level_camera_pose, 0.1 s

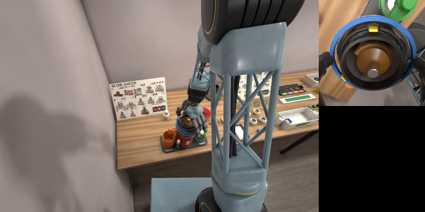R 176 742 508, 0 100 1, 66 1 -75, 134, tips 0 -77 174, 30 105 171, 0 80 175, -30 104 171. Base. Camera 985, 0 76 65, 100 0 0
R544686377500600501566501425134t500500500i500500500m500500500r500500500 B500500500

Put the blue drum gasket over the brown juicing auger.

R544686377500600501566501425120t500531502m500457502
